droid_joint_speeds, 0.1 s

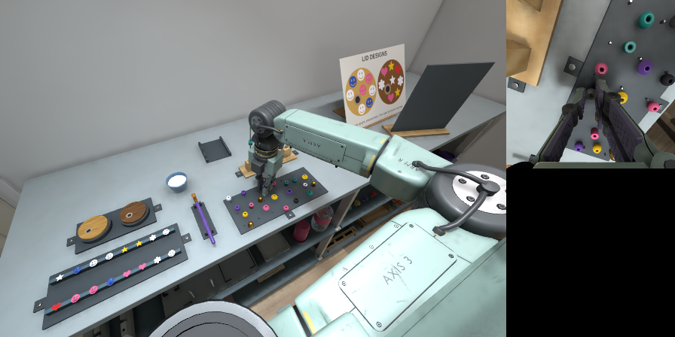R joints 94 104 -90 114 -78 84 84, 587 -264 21, 0 0 -100, -90 -43 0, 14. Torso joints 618. Base. Head -28 45. Camera 228 -38 524, 63 -33 -71, -46 -89 0

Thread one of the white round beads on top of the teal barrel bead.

[0.00, -0.03, 0.25, -0.08, 0.07, 0.25, -0.02, 0.92, 0.000, 0.000, 0.000, 0.00, 0.00, 0.00]
